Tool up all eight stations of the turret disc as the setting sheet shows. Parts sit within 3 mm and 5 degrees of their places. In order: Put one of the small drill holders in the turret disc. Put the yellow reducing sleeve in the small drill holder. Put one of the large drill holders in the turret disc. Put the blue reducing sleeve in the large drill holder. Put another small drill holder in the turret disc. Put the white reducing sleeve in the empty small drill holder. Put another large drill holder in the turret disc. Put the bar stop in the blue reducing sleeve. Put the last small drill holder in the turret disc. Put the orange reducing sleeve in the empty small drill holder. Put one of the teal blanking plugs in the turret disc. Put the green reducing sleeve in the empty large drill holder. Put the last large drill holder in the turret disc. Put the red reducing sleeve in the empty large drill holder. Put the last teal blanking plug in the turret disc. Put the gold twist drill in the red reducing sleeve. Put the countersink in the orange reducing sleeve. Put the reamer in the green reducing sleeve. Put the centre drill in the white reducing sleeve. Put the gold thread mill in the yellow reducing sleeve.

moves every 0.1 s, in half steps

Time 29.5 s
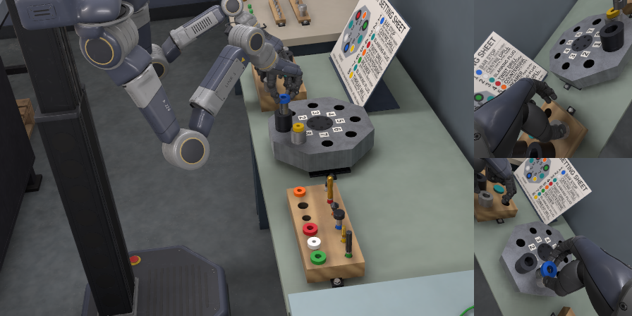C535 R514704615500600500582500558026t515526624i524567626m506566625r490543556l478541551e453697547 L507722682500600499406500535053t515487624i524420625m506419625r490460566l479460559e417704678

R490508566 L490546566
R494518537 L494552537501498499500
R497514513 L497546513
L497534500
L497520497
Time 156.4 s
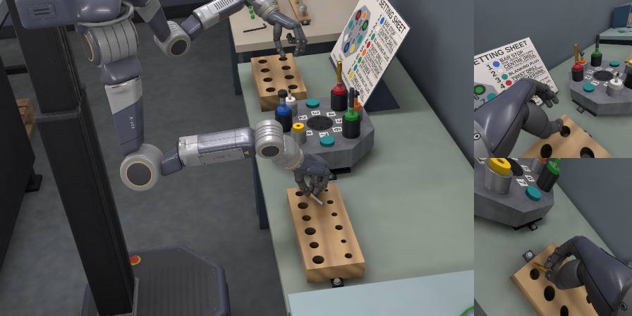C535 R526740555500600500590500544000t515539624i524553625m507555624r490542558l478541553e428702539 L524713694504588452407521531030t515475624i524431625m506431625r490460566l478461560e432695696

Rt501505498i498495498m499497499
hold
hold
R493500505i500498500m500497499
R488500511t501505499i500499500m500499500
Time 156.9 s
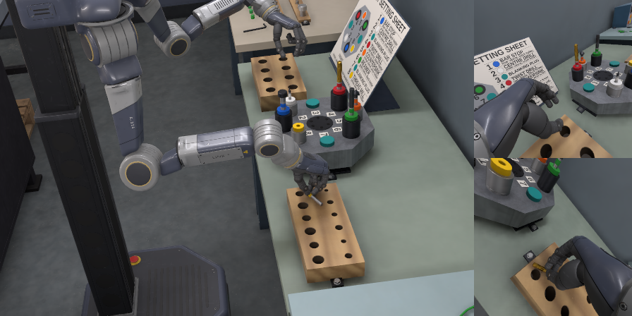C535 R525740556500600500590500544000t515540623i523551625m506553624r490542558l478541553e428702540 L524713694504588452407521531030t515475624i524431625m506431625r490460566l478461560e432695696

R487502515
R487502515
R485502514
R485504514
R491502510
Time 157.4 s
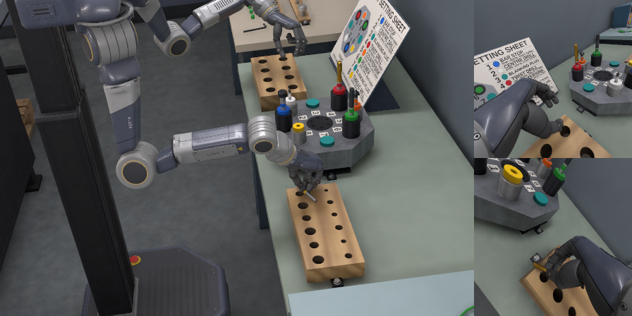C535 R522740560500600500590500544000t515542623i523552625m506554624r490542558l478541553e425703544 L524713694504588452407521531030t515475624i524431625m506431625r490460566l478461560e432695696

hold
hold
hold
Rt500502499
R497502500501500499500t500498500i500503500m500502500r500500502l501499502
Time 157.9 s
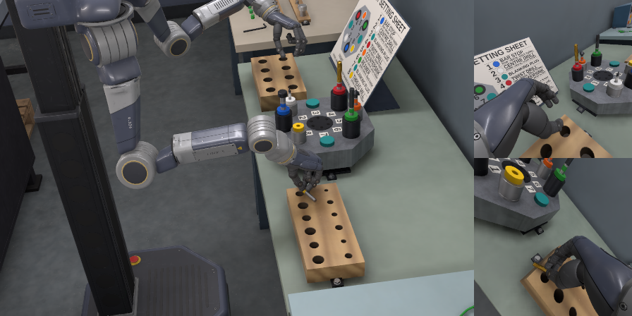C535 R522740560500600500590500544000t515541623i523552625m506554624r490542558l478541553e425703544 L524713694504588452407521531030t515475624i524431625m506431625r490460566l478461560e432695696

R496502499502498494500t500493501i501507500m500506500r500499506l500499504
R496502499505498491500t500492502i501509501m500507501r500498507l500499503
R494500498509498484500t500492502r500500504
R494500498511496478500t500496500r500500502l500500502
R493500496514496475500t500499500r500500502
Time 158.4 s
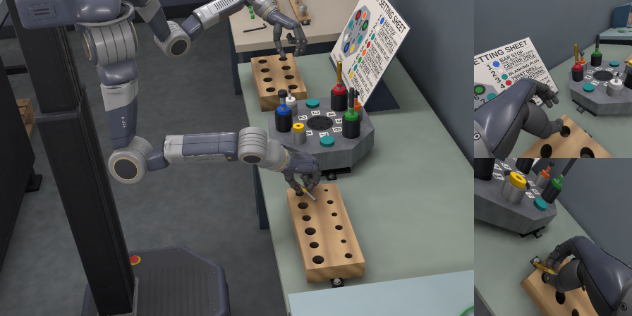C535 R522741560514599507587484546014t515532624i524561626m506561625r490540565l478540557e419705552 L524713694504588452407521531030t515475624i524431625m506431625r490460566l478461560e432695696

R491500495515496474500
R493500496515496474500l501500501
R494502498513496477500l501500501
R496502496509498481500
R496500496506500487500l500499501
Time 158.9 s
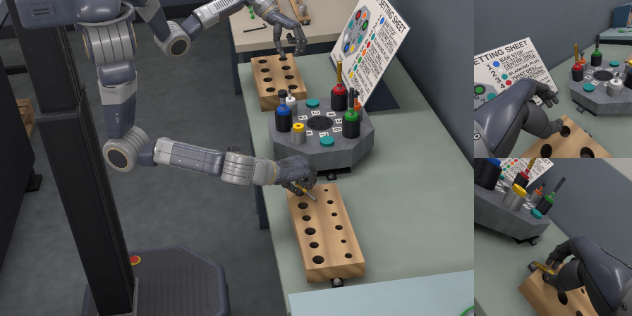C535 R521741560534592519580461545014t515533625i524561626m506561625r490540566l479540559e414705564 L524713694504588452407521531030t515475624i524431625m506431625r490460566l478461560e432695696

hold
hold
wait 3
R497500500
hold
hold
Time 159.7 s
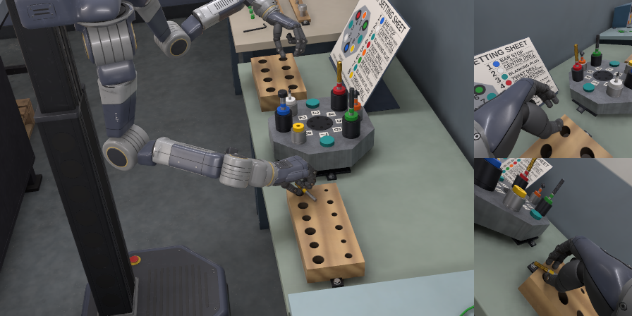C535 R521741560535591520580459545014t515533625i524561626m506561625r490540566l478539559e414705566 L524713694504588452407521531030t515475624i524431625m506431625r490460566l478461560e432695696

hold
R499504499
R499506499
R499506499
R499506499
R499504499
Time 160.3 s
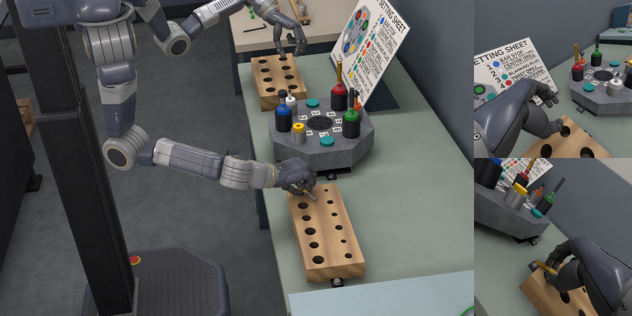C535 R521742560535591520580459545013t515534624i524561626m506561625r490540566l478539559e414705565 L524713694504588452407521531030t515475624i524431625m506431625r490460566l478461560e432695696

R499502499
hold
Rt500498500
Rt500503500i500495500m500496500
Rt500504500i500494500m500495500
R499500499501498499500i500493499m500495500
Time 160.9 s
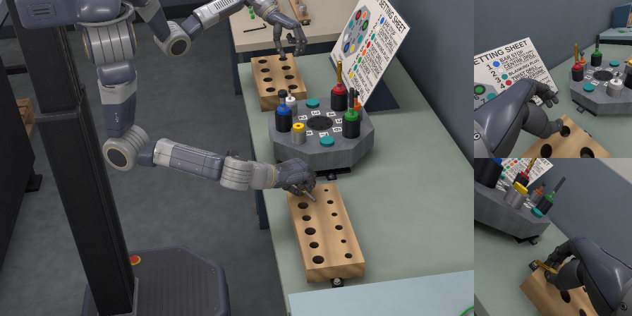C535 R521742560535591520580459545007t515536625i524557626m506558626r490540566l478539559e414705565 L524713694504588452407521531030t515475624i524431625m506431625r490460566l478461560e432695696

Rt500501499i499497499m500499499
R499500499500500500500t501506498i499497499m500498499r500500499l501500499
Rt501510497i499496499m500497498r500500497l501500497
hold
Ri499495498m500496498r500500497l501501497
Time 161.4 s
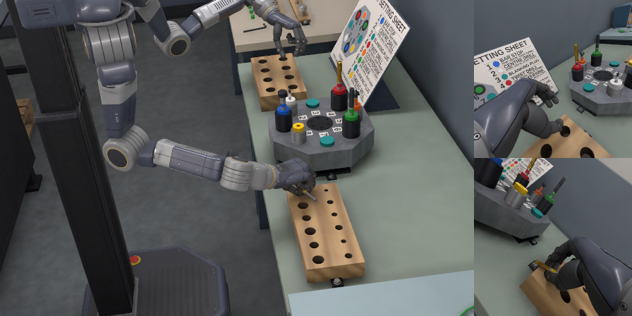C535 R522743559536591520579459545005t515537624i524556626m506558625r490540564l479539557e414705565 L524713694504588452407521531030t515475624i524431625m506431625r490460566l478461560e432695696

Rr500500497
Rr500500497l501501498
Rr500500497l500500498
hold
Rr500501497l500500498
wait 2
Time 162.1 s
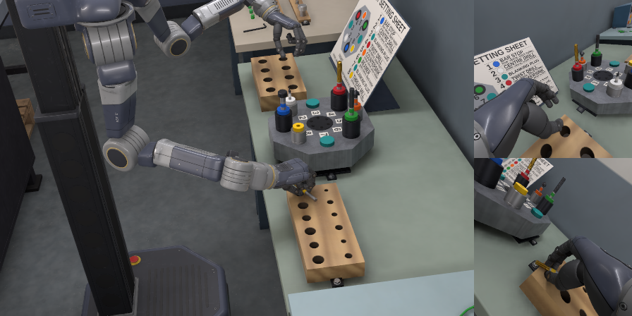C535 R522743560536591520579459545005t515537624i524556626m506558625r490541558l479540552e414705565 L524713694504588452407521531030t515475624i524431625m506431625r490460566l478461560e432695696

R497496500r500501498l500501499
R496492499
R497488497
R497486497r499501499l500501499
R497486497
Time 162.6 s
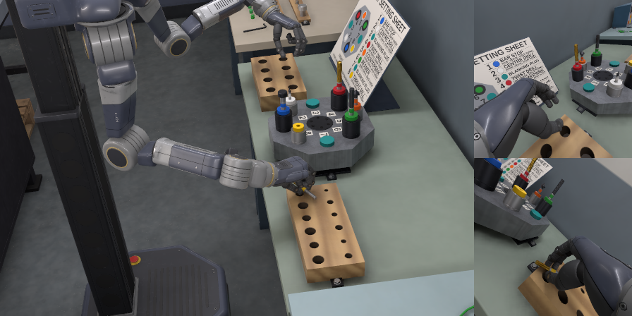C535 R521740559536591520579459545005t515537624i524556626m506558625r490542556l478541551e414705565 L524713694504588452407521531030t515475624i524431625m506431625r490460566l478461560e432695696

R497488497
R497492500
hold
hold
hold
R499494499
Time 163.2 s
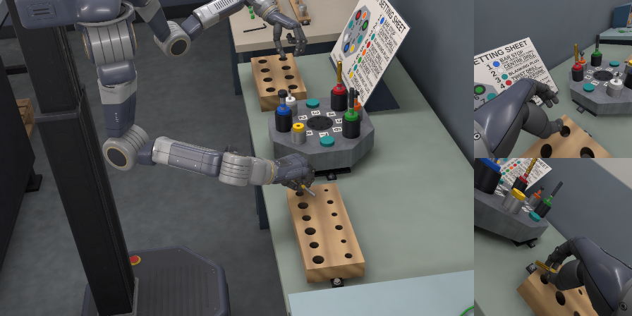C535 R521739559536591520579459545005t515537624i524556626m506558625r490542556l478542551e414705566 L524713694504588452407521531030t515475624i524431625m506431625r490460566l478461560e432695696

R499490499
R499486499
R499480499
R499476499
R499472499504502501500t502509498r500501500
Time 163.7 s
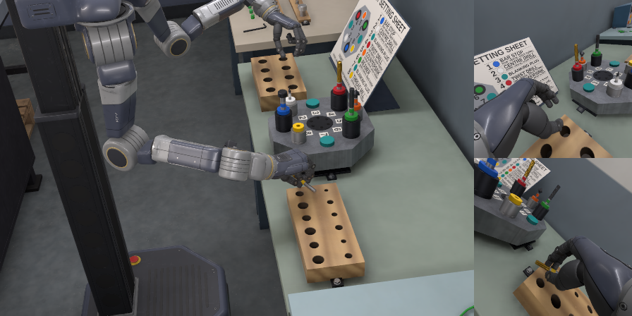C535 R521735559536591520579459545005t515537624i524556626m506558625r490542556l478542551e414705565 L524713694504588452407521531030t515475624i524431625m506431625r490460566l478461560e432695696

R499468501509502502500
R498468506510502504500
R498470511512502505500
R500472516516504506500
R500472518519504506500
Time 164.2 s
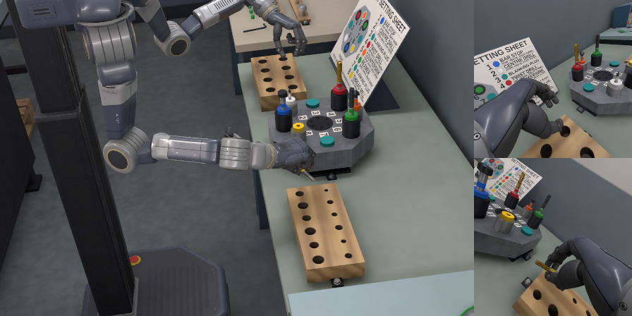C535 R521726562532590529582458538005t515537625i524556626m506558625r490543556l478542551e415705563 L524713694504588452407521531030t515475624i524431625m506431625r490460566l478461560e432695696

R500474518520504507500
R498476520522506509500
R500478521525506508500
R499480523529506510500
R499482523528508511500
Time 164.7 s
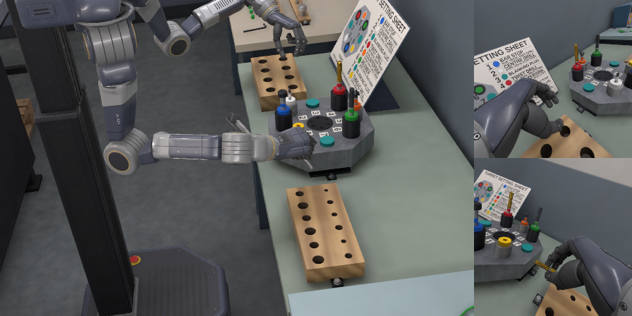C535 R521720569527584547587458524005t515537625i524556626m506558625r490543556l478542551e415705561 L524713694504588452407521531030t515475624i524431625m506431625r490460566l478461560e432695696

R500482524529508512500
R500484524530506511500
R499486523530508511500
R499486523532508512500
R500484524533508511500
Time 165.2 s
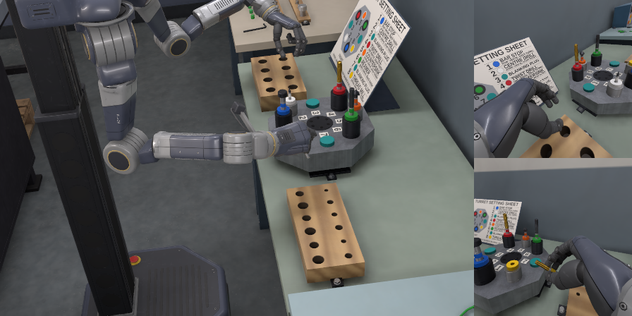C535 R522715577523570568593464506005t515537625i524556626m506558625r490543556l478542551e415705562 L524713694504588452407521531030t515475624i524431625m506431625r490460566l478461560e432695696

R499484526533508511500
R499486526532508512500
R499488526533508514500
R499486526532508512500e496498523
R499486526530508511500
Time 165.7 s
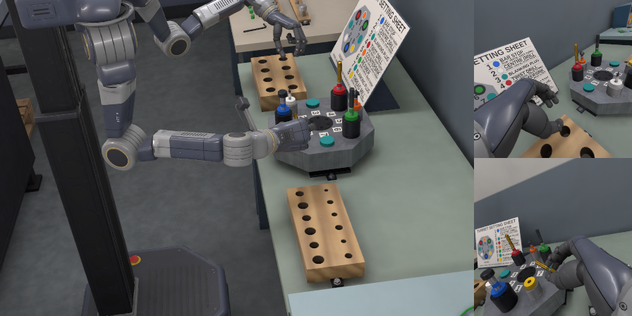C535 R522711585522548585596475489005t515537625i524556626m506558625r490543556l478542551e413705567 L524713694504588452407521531030t515475624i524431625m506431625r490460566l478461560e432695696

R499486526530508511500
R496486529530506511500t502510497i499496499m500497499
R497486527528506511500
R497488527526506510500
R497488527526506510500
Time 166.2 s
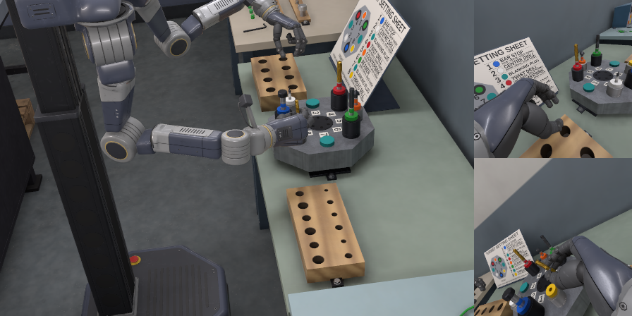C535 R522706593524526594597490478005t515537625i524557626m507558625r490543556l478542551e411703574 L524713694504588452407521531030t515475624i524431625m506431625r490460566l478461560e432695696

R498490530523506510500
R498492530520506507500e492492530
R497494527519504506500e495490530
R499498523516504506500e494492522
R497502521513504506500
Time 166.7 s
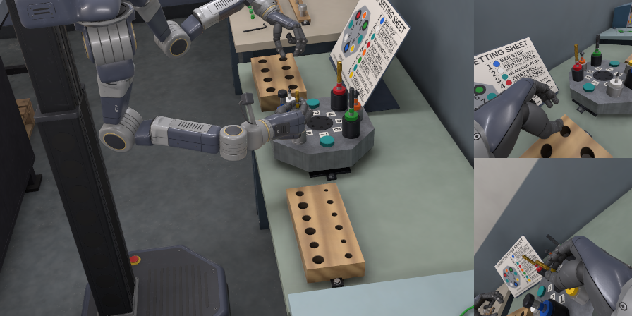C535 R522704601527509596596502472005t515537625i524557626m507558625r490543556l478542551e409701581 L524713694504588452407521531030t515475624i524431625m506431625r490460566l478461560e432694696

R497508516510502504500
R498512509507502501500
R499512504
R497510500501500501500
hold
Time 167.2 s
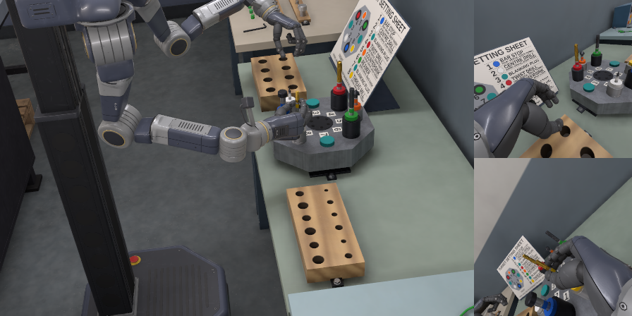C535 R522707604529504596596506471005t515537625i524557626m507558625r490543556l478542551e408700584 L524713694504588452407521531030t515475624i524431625m506431625r490460566l478461560e432695696

hold
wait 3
R500498497
hold
hold
hold
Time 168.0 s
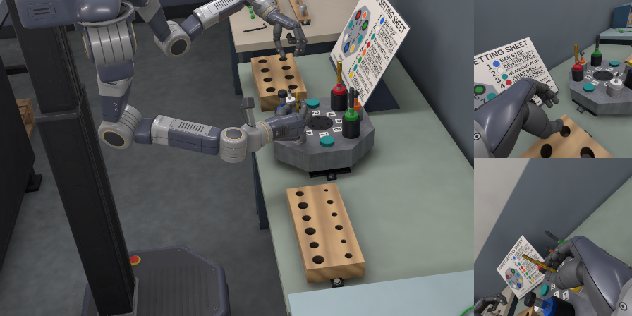C535 R522707604529504596596506471005t515537625i524557626m507558625r490543556l478542551e408700583 L524713694504588452407521531030t515475624i524431625m506431625r490460566l478461560e432695696

R498504496501500499500
R498508496
R498510496503500497500
R498510496
R498512496
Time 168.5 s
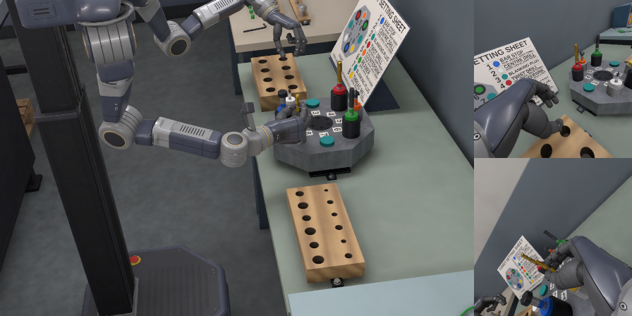C535 R523709603529502596596505471005t515537625i524557626m507558625r490543556l478542551e409701583 L524713694504588452407521531030t515475624i524431625m506431625r490460566l478461560e432695696

R497510497
R499510499
R499510499
hold
hold
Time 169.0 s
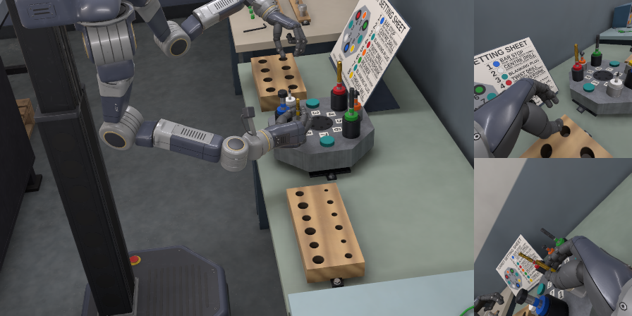C535 R523712603529502596596505471005t515537625i524557626m507558625r490543556l478542551e409701582 L524713694504588452407521531030t515475624i524431625m506431625r490460566l478461560e432695696

hold
R499508499
R499514499
R497516497
R497516497
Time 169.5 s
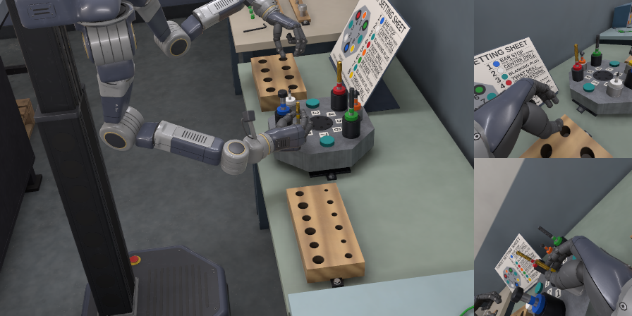C535 R523715603529502596596505471005t515537625i524557626m507558625r490543556l478542551e409701582 L524713694504588452407521531030t515475624i524431625m506431625r490460566l478461560e432695696

R499518499
R499516499
R499514499
R499510499
R499506499
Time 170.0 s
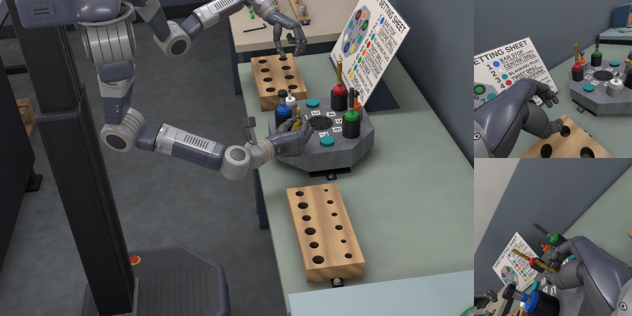C535 R523719603529502596596505471005t515537625i524557626m507558625r490543556l478542551e410701581 L524713694504588452407521531030t515475624i524431625m506431625r490460566l478461560e432695696

hold
R497500497
hold
Rt500507498i499497499
Rt500502499i500499499m500499499
R499498499t500499500i500501500m500501500
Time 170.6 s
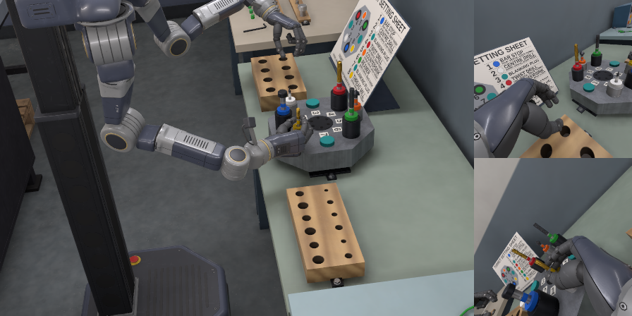C535 R523719603529502596596505471007t516536625i525558626m507558625r490543556l478542551e410701581 L524713694504588452407521531030t515475624i524431625m506431625r490460566l478461560e432695696

R499496499t500498500i500502500m500502500
R497494497t500497500i500503500m500503500
R495490490t500496500i500504500m500504500
R493484483t500489500i500512500m500511500r500498504l500498504
R490474469t500488500i499512500m500511500r500499504l500499503
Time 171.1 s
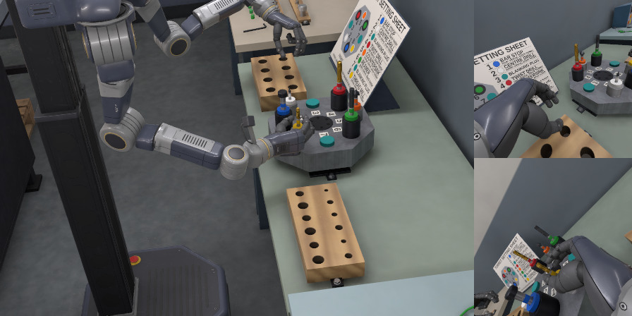C535 R522716601529503596596505471025t515528625i524567626m507567625r490541558l478540553e410701581 L524713694504588452407521531030t515475624i524431625m506431625r490460566l478461560e432695696

R486466458r500498507l501498505
R484458451l501499503
R484452449r500499505
R484450446r500500502l500500502e506502500
R485452447r500500502
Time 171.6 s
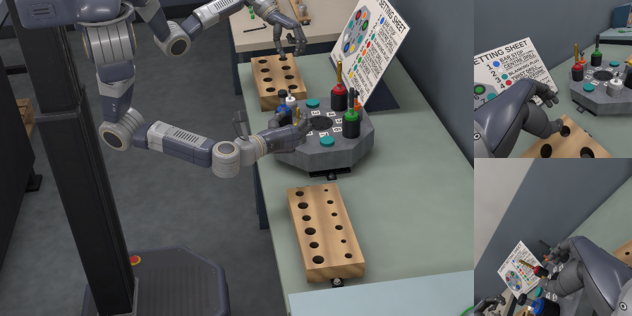C535 R518704587529503596596505471036t515521625i524573626m507573625r490540565l478539557e409701582 L524713694504588452407521531030t515475624i524431625m506431625r490460566l478461560e432695696

R486458456l500500502
R489468467
R493482481l501500501
Rl501500501
hold
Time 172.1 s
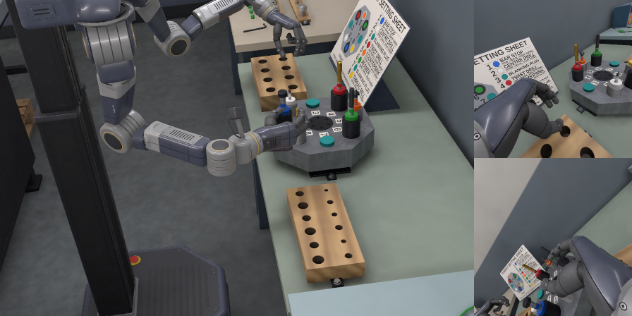C535 R516699581529503596596505471036t515521625i524573626m507573625r490540566l479539559e410702580 L524713694504588452407521531030t515475624i524431625m506431625r490460566l478461560e432695696

hold
hold
hold
hold
hold
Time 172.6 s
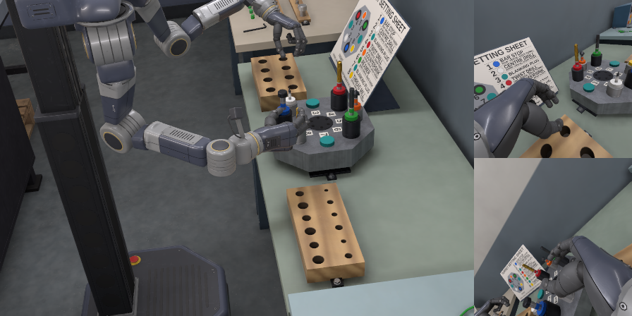C535 R516699582529502596596505471036t515521625i524573626m507573625r490540566l479539559e410702580 L524713694504588452407521531030t515475624i524431625m506431625r490460566l478461560e432695696

hold
hold
hold
hold
hold
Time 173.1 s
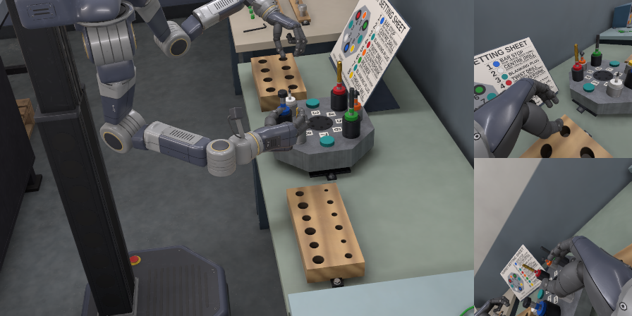C535 R516699582529502596596505471036t515521625i524573626m507573625r490540566l479539559e410702580 L524713694504588452407521531030t515475624i524431625m506431625r490460566l478461560e432695696

done
